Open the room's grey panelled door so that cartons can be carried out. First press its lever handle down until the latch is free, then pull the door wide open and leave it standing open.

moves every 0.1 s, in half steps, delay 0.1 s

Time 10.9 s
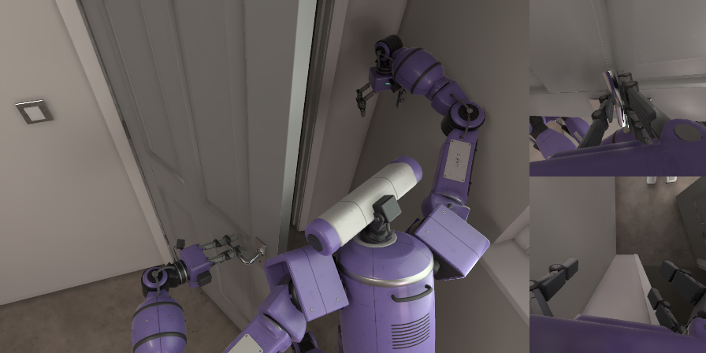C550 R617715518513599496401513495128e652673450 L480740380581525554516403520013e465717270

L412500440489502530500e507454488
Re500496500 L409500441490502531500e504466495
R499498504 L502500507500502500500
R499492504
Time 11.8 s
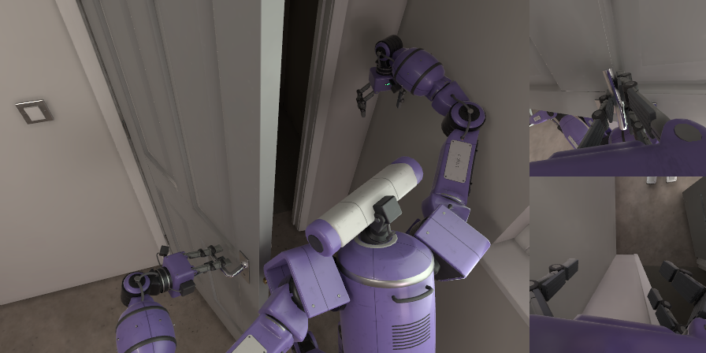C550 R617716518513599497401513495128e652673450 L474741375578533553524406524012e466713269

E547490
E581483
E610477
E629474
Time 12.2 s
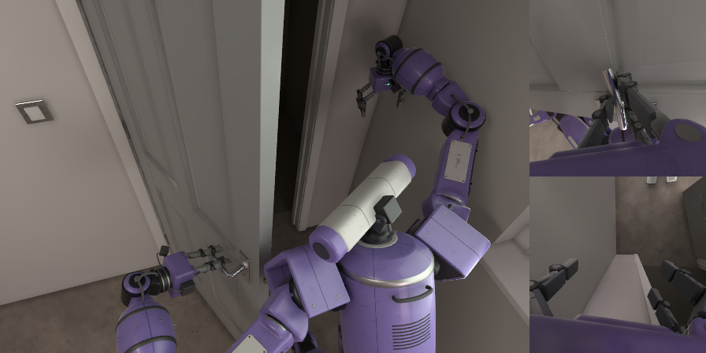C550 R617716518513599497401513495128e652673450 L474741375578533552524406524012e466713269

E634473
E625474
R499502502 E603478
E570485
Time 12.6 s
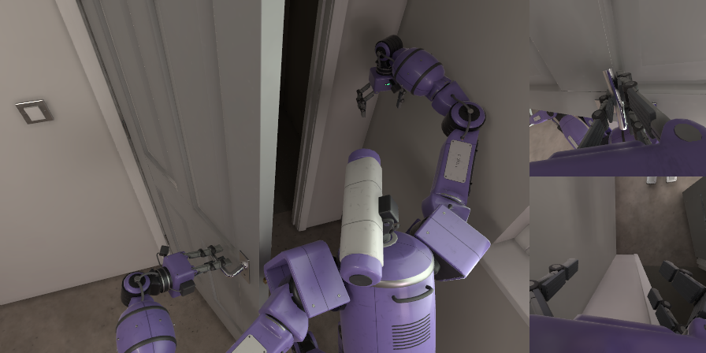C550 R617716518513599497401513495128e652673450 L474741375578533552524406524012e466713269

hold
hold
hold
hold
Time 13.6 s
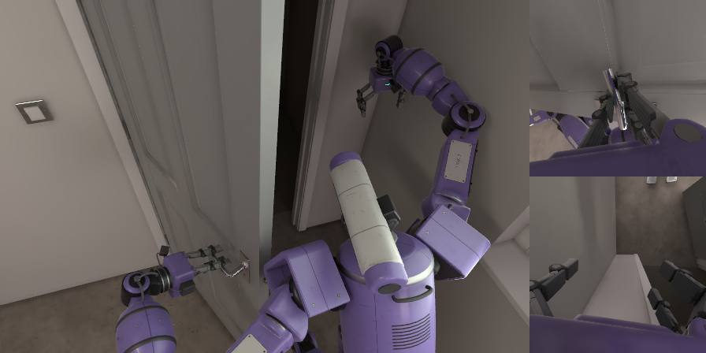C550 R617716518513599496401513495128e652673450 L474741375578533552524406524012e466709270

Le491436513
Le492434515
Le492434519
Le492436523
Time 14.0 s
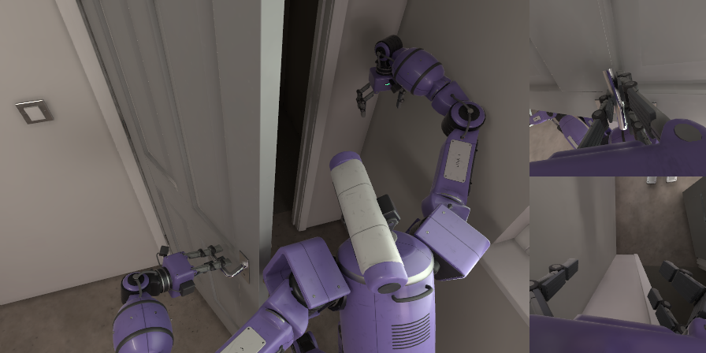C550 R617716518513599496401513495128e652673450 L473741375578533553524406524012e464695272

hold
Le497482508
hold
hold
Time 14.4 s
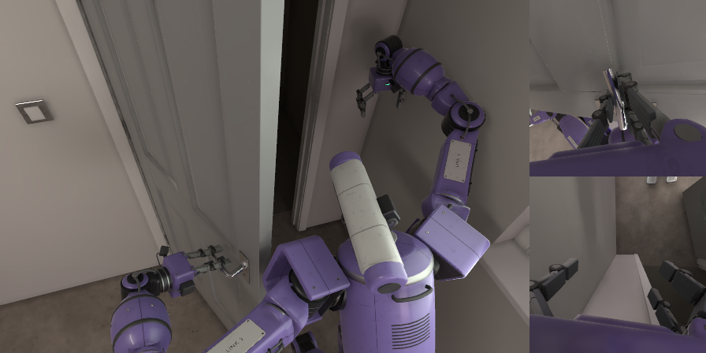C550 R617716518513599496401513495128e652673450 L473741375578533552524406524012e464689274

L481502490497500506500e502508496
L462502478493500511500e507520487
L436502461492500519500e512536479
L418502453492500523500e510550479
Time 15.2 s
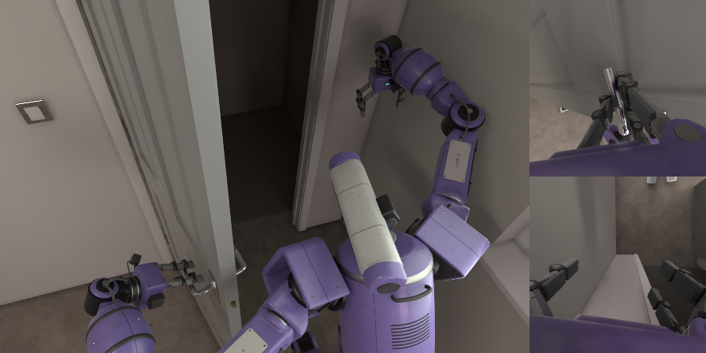C550 R616716518513599496401513495128e652673450 L449742360569555547546416530012e465701271

L411498465500502520500
L411496467502500518500
L420494474503498512500
L438494480503500508500
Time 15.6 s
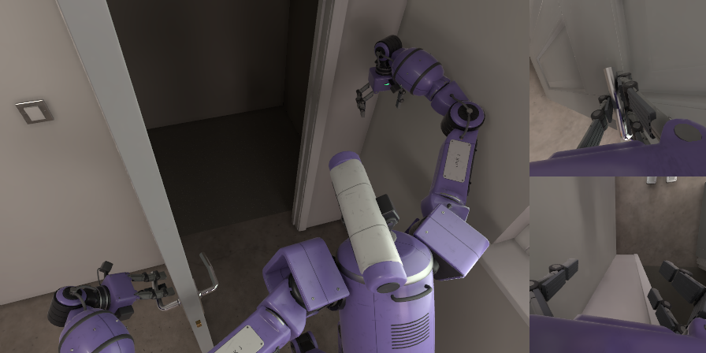C550 R616716518513599496401513495128e652673450 L430742353562563546558423527012e460702276

L459494488501500506500
L477492492502498504500
L490492497
hold
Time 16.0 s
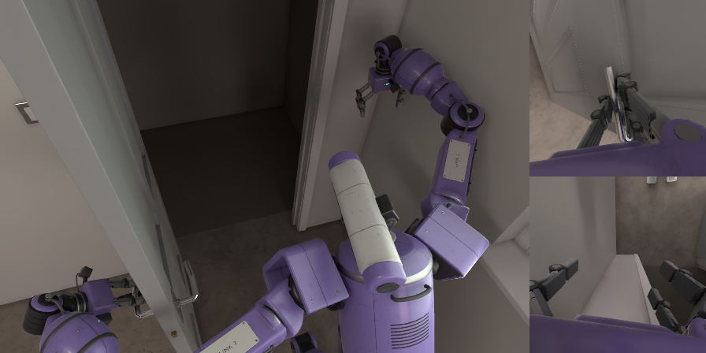C550 R616716518513599496401513495128e652673450 L421742350561564547561424524012e457703279

hold
hold
L496490498498496502531
L494486497
L490482497500494502500
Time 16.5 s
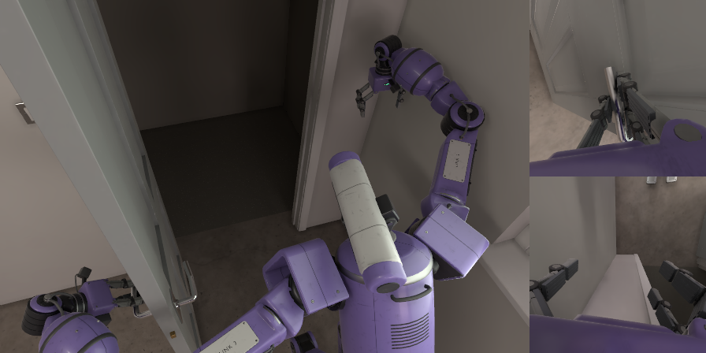C550 R616716518513599496401513495128e652673450 L421742350561564547561425525012e457702279

L488476495500492502500
L483466492500490504500
L475460489499488506500
L461450484501482506500
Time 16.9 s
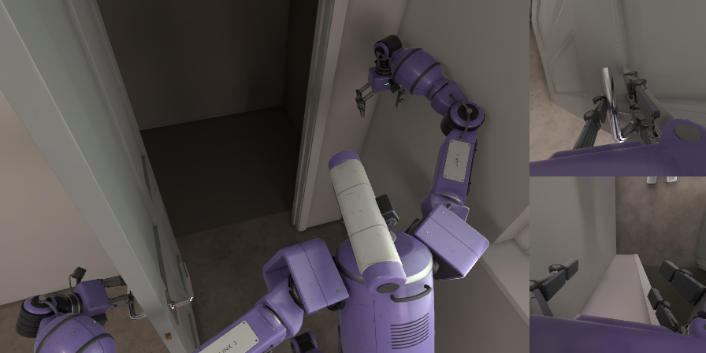C550 R617716518513599496401513495128e652673450 L418738349558565550561425527044e457701279

L448436481503478506500e502472502
L444420478507478511500
L448418479507478511500
L459446484505482509500
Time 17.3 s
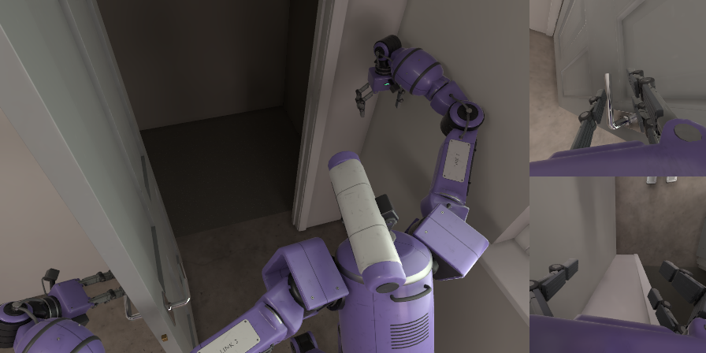C550 R617716518513599496401513495128e652673450 L406723345544566561560428534045e457695280

L469470493503488506500
L482488496
hold
L502500500
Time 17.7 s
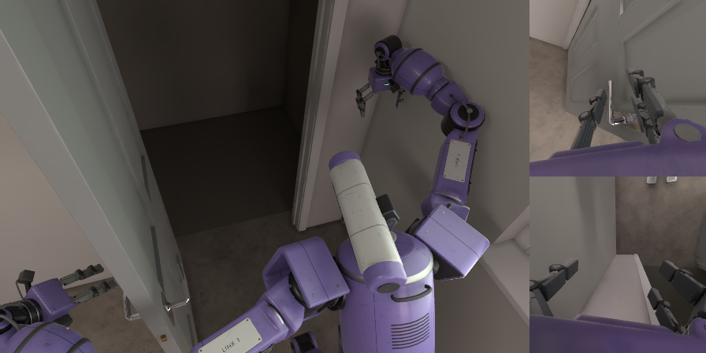C550 R616716518513599496401513495128e652673450 L401717343537566566560429537045e457694281

hold
hold
hold
L500502500
L498502500
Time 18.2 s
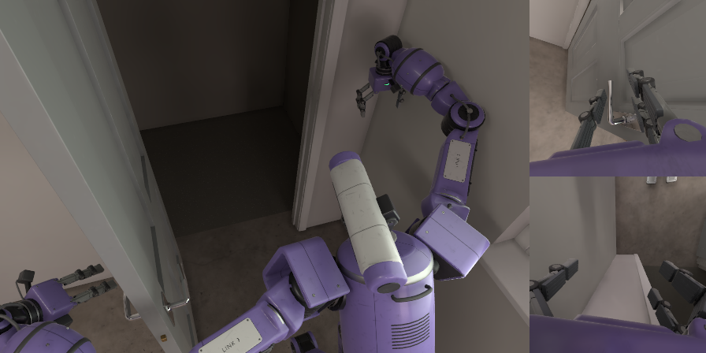C550 R617716518513599496401513495128e652673450 L401717343537566565560429537045e457694281

L498502500
hold
hold
hold
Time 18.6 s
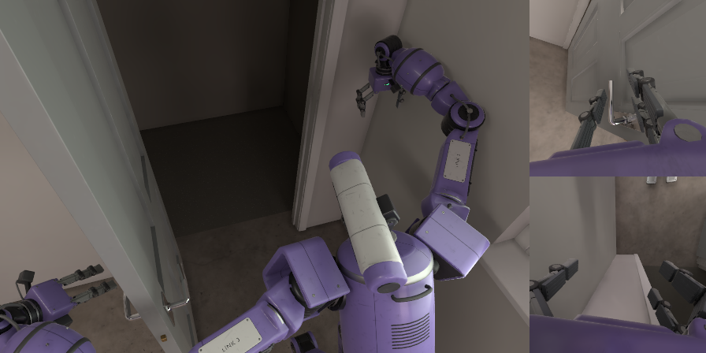C550 R617716518513599496401513495128e652673450 L401717343537566565560429537045e457694281

hold
hold
hold
hold
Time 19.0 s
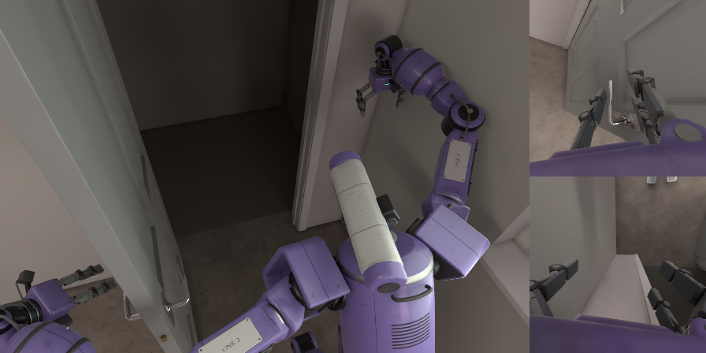C550 R617716518513599496401513495128e652673450 L401717343537566565560429537045e457694281

hold
hold
hold
hold
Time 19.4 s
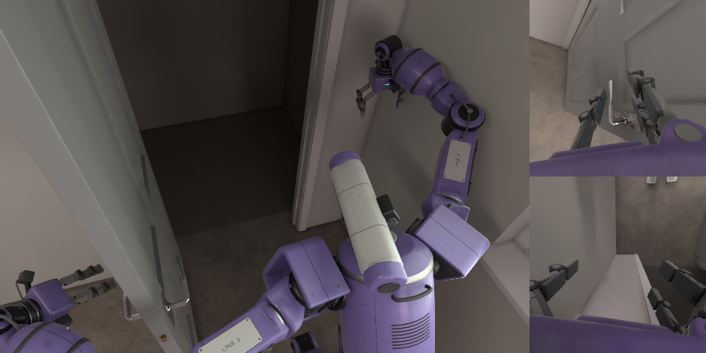C550 R617716518513599496401513495128e652673450 L401717343537566565560429537045e457694281

done
